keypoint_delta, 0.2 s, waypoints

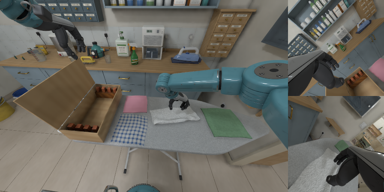R 193 437 368, 1 100 0, 99 -1 12, 49, tips 15 15 124, 21 79 125, 4 79 125. L -256 131 389, 3 98 20, -9 20 -98, 36, tips 15 -21 124, 21 -72 126, 4 -72 125. Base. Head 6 43. Camera 1397, 0 68 73, 100 0 0

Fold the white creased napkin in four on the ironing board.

R500503500496500499505500501t500500500i500500500m500500500 L500500500500501496501499504t501499500i500500500m500500500 B500500500
